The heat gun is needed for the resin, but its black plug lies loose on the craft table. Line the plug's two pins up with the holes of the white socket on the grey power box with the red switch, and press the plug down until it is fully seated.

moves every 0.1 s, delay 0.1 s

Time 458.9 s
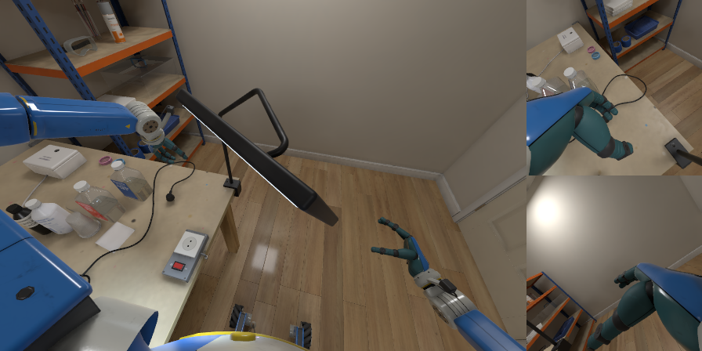C548 R591646317418509556556499583096t515488623i521606624m504606625e616599203 L417624385547587514586458471058t515489625i521416626m504417625e385535302

R500512499e502517498 L500512499e500518499
R500506499 L500505499
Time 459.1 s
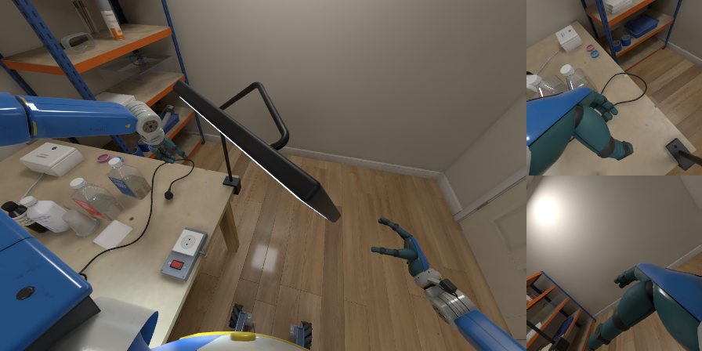C548 R591645317418509556556499583096t515488623i521606624m504606625e616598202 L417623385547587514586458471058t515489625i521416626m504417625e385535301

hold
L499499498
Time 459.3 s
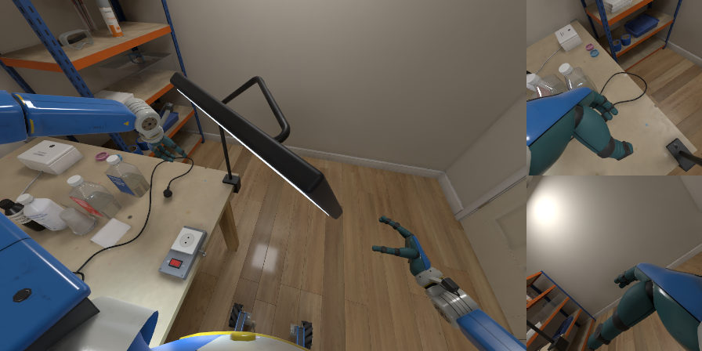C548 R591645317418509556556499583096t515488623i521606624m504606625e616598202 L417622385547587514586458471058t515489625i521416626m504417625e385534301

R500499499
hold
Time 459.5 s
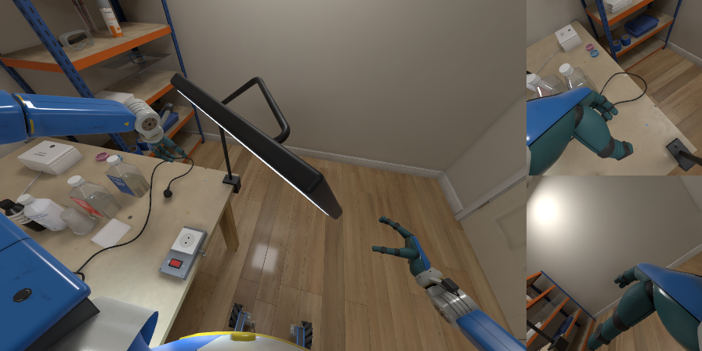C548 R591645317418509556556499583096t515488623i521606624m504606625e616598202 L417622385547587514586458471058t515489625i521416626m504417625e385534301

hold
L495505494501499505500
L490512488503497510500
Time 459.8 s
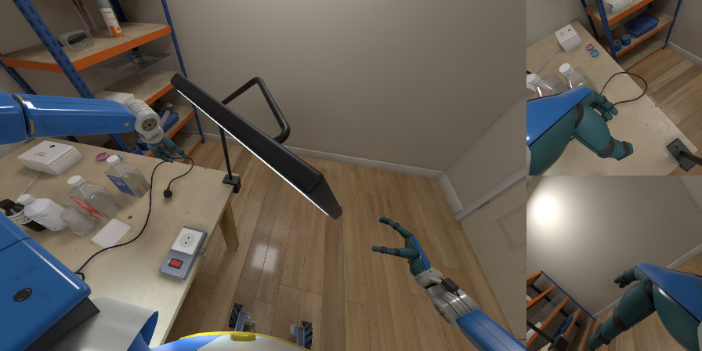C548 R591645317418509556556499583096t515488623i521606624m504606625e616598202 L417623385547587514586458471058t515489625i521416626m504417625e385534301

L485519482504496514500
L483521480505496516500
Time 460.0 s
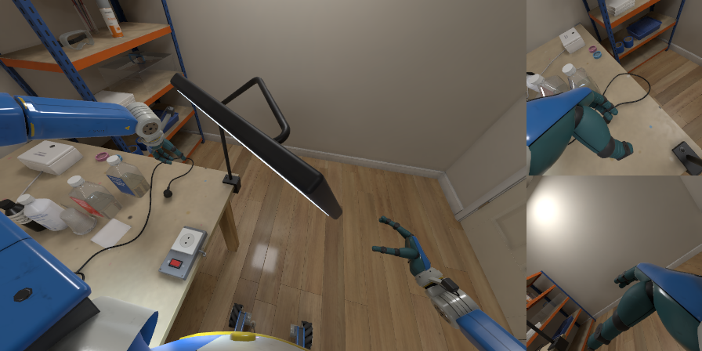C548 R591645317418509556556499583096t515488623i521606624m504606625e616598202 L414626382540590517590466472058t515489625i521416626m504417625e384535301

L480524479506496518500
L480525478506495519500
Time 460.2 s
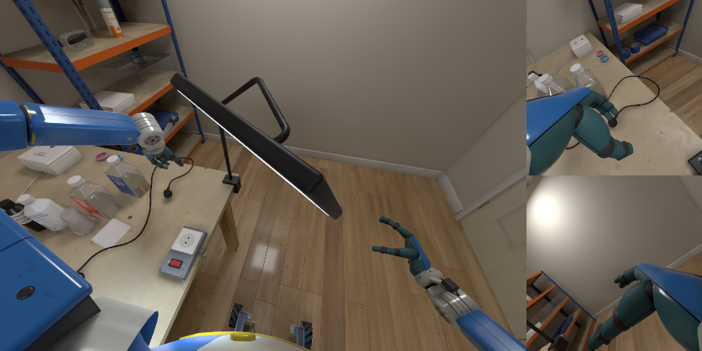C548 R591645317418509556556499583096t515488623i521606624m504606625e616598202 L410630379529593521594477473058t515489625i521416626m504417625e384536301

L480526478506495519500
L480528480505495519500
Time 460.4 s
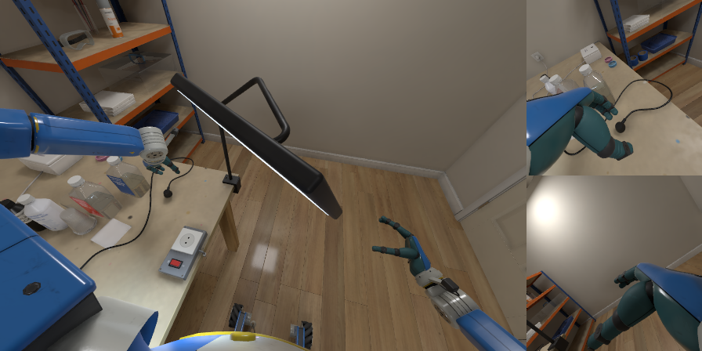C548 R591645318418509556556499583096t515488623i521606624m504606625e616598202 L406636375516595526597490476058t515489625i521416626m504417625e384539302

L478534486502496517500
L477539494498496514500
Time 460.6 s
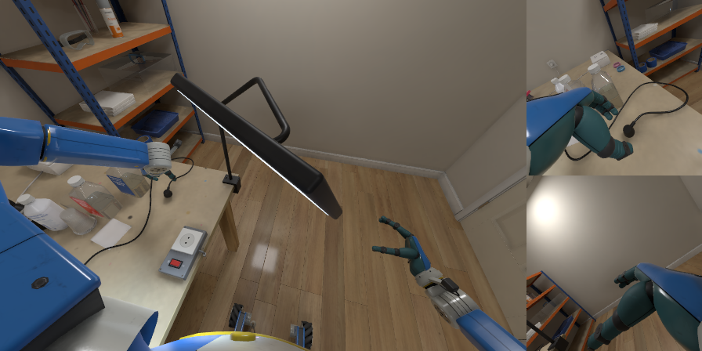C548 R591645318418509556556499583096t515488623i521606624m504606625e616598202 L401641372503596529598503479058t515489625i521417626m504417625e386543305

L479540504494497509500
L483537513491498503500
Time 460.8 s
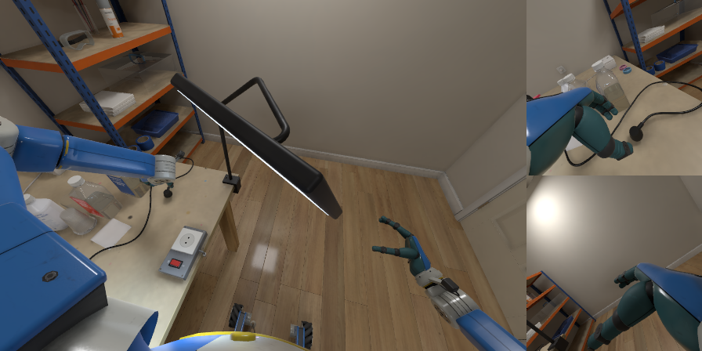C548 R591645318418509556556499583096t515488623i521606624m504606625e616598202 L396650371494596527598511481058t515489625i521417626m504417625e389549308

L488528516490500499500
L492520514491500498500
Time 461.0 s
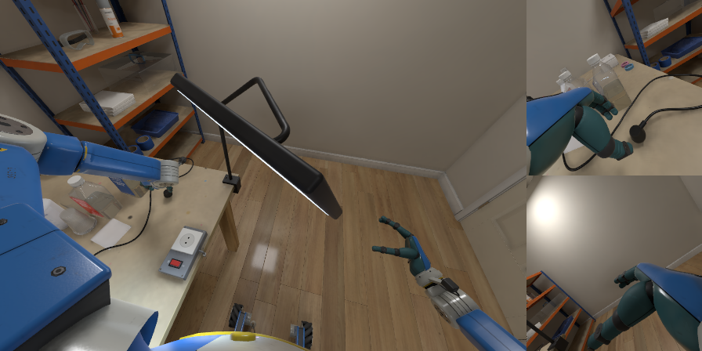C548 R591645317418509556556499583096t515488623i521606624m504606625e616598202 L393657374493598520598511481058t515489625i521417626m504417625e393553311

L496509508
L499503503498500499500
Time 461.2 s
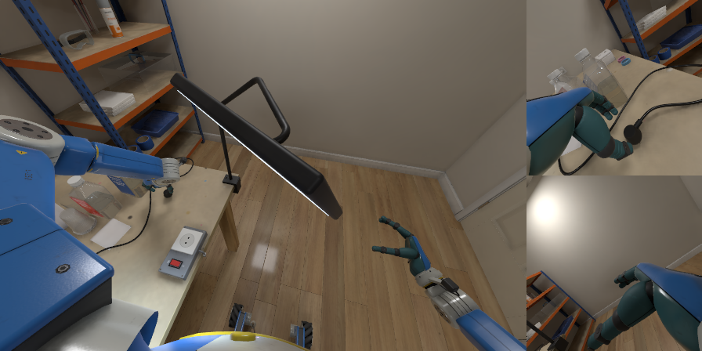C548 R591645317418509556556499583096t515488623i521606624m504606625e616598202 L392661376494599515598509481058t515489625i521417626m504417625e395555313

hold
L500499499
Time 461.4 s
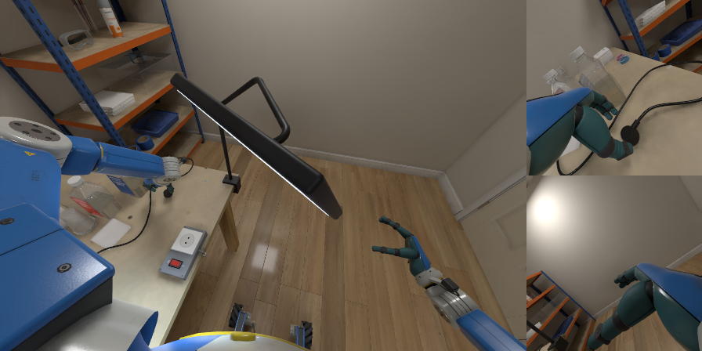C548 R591645317418509556556499583096t515488623i521606624m504606625e616598202 L392661377495599514598508480058t515489625i521417626m504417625e395555313

hold
hold
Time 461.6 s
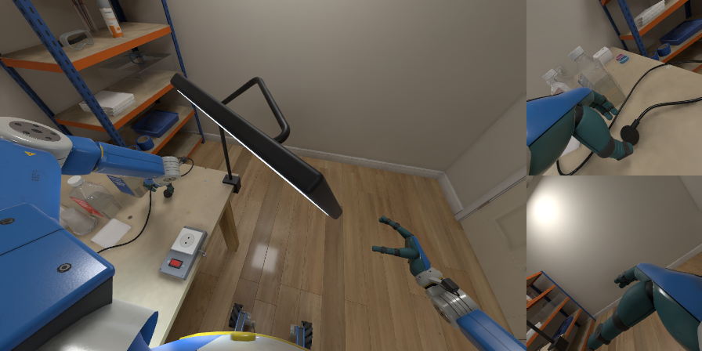C548 R591645317418509556556499583096t515488623i521606624m504606625e616598202 L392661377495599514598508480058t515489625i521417626m504417625e395555313

hold
L501504501497500499500t500495500i500505500m500505500
L502508502493500498500e510505507
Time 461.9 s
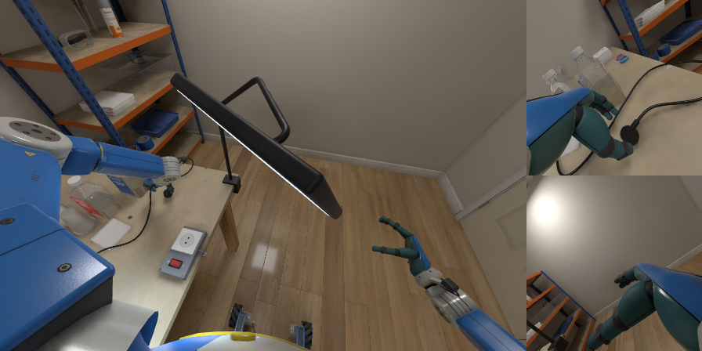C548 R591645317418509556556499583096t515488623i521606624m504606625e616598202 L392662377495599513598507480057t515489625i521417626m504418625e395556313

L502511503492501497500m500505500
L502510503493501497500t500496500i500505500m500505500
